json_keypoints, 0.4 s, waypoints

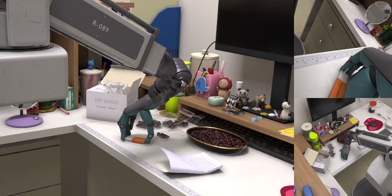R 433 120 765, -1 0 -100, -57 82 1, 60, tips 15 9 122, 21 83 123, 4 84 123, -13 80 120, -28 81 106. Camera -219 -872 1189, 55 80 -25, 83 -56 4
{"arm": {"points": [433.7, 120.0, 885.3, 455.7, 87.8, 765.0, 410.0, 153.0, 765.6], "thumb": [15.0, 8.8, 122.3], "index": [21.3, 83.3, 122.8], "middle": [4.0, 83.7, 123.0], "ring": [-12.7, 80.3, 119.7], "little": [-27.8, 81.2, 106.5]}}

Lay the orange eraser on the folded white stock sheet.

{"arm": {"points": [433.8, 119.8, 884.9, 450.7, 95.0, 764.7, 415.2, 145.8, 765.2], "thumb": [16.2, 25.2, 120.4], "index": [21.0, 69.7, 122.8], "middle": [4.0, 74.3, 122.6], "ring": [-12.7, 73.3, 119.7], "little": [-27.8, 74.8, 107.8]}}
